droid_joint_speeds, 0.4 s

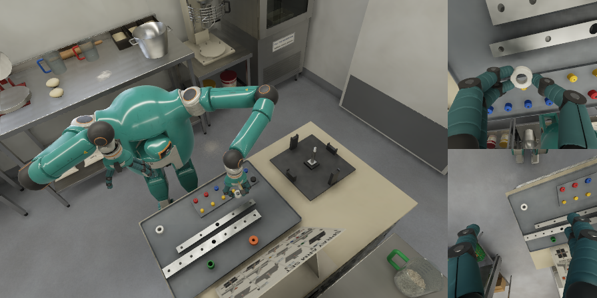R joints 111 48 -51 102 115 -114 -3, 365 -71 328, 0 0 -100, 0 100 0, 126, tips 0 -75 146, 12 74 147, -12 74 147. L joints 93 84 -84 117 -83 77 -36, 408 294 82, 1 1 -100, 2 -100 -1, 24, tips 0 21 145, 12 -21 146, -12 -18 146. Torso joints 474. Base. Camera 999 162 1099, -64 11 -76, 29 95 -10

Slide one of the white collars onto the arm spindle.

[0.00, 0.00, 0.00, 0.00, 0.00, 0.00, 0.00, 0.00, 0.000, 0.000, 0.000, 0.000, 0.000, 0.000, 0.000, 0.000, 0.000, -0.12, 0.56, 0.08, -0.10, 0.15, 0.06, -0.67, 0.93, 0.000, 0.003, 0.000, 0.000, -0.003, 0.000, 0.000, -0.003, 0.001, 0.000, 0.000, 0.000, 0.000]
